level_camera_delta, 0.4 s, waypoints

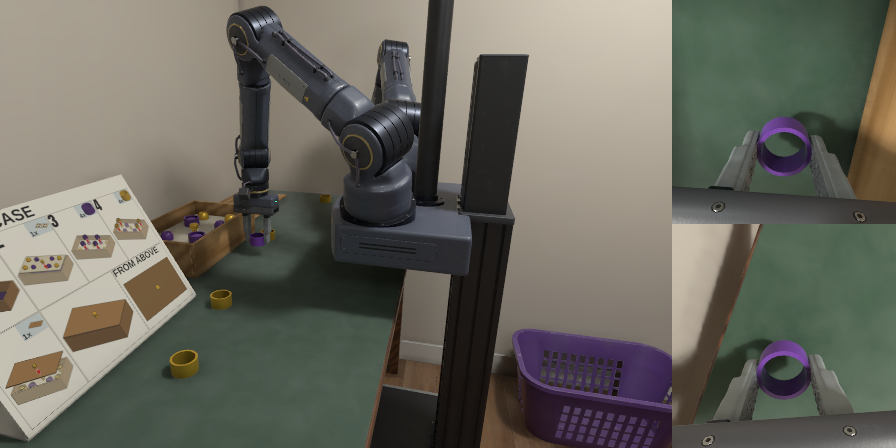R 144 413 1676, 0 100 0, 26 0 -96, 42. L -206 414 1114, 0 100 0, -97 0 23, 43. Base. Camera 464, 1 32 95, 100 -2 0

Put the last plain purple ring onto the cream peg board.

R410432416500471500496 L476422487500500500495 B500500500
